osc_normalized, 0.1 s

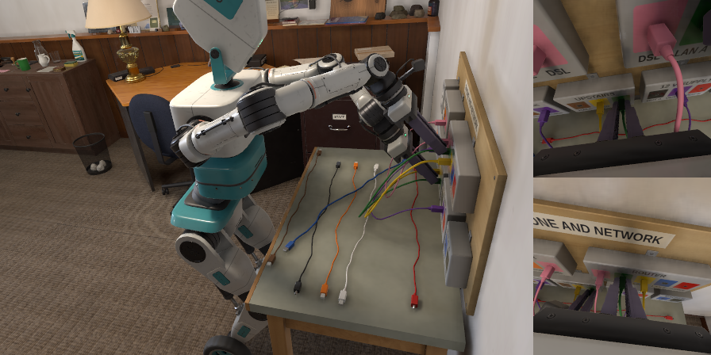R 670 -133 282, 66 -2 -75, -2 -100 0, 14. L 672 -33 132, 66 -1 -75, -2 -100 -1, 14. Base. Camera 561 -1076 769, -30 80 -52, 95 29 -11

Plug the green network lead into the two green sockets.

[0.000, 0.000, 0.000, 0.000, 0.000, 0.000, 0.61, 0.000, 0.000, 0.000, 0.000, 0.000, 0.000, 0.61, 0.000, 0.000, 0.000]
